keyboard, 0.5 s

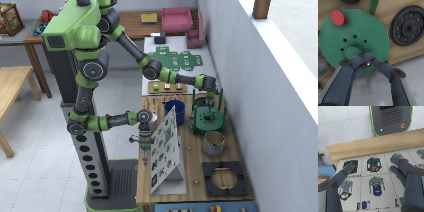R -111 1188 978, 0 100 0, 6 0 100, 87, tips 0 -53 146, 12 52 147, -12 52 147. L 290 1190 1388, 1 100 3, 45 -3 89, 0, tips 0 7 145, 12 -4 146, -12 -5 146. Base. Camera 1327, -2 65 76, 100 4 0

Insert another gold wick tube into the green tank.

L> f30 s1
